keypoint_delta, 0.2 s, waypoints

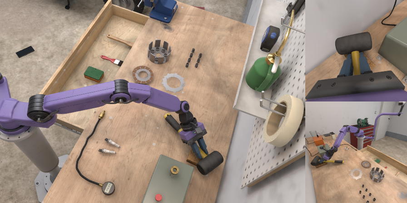R 294 1042 379, 47 63 -63, -81 2 -58, 23. Camera 1260, 8 86 51, 100 -9 0

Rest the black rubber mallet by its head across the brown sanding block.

R500503500515500512485501489
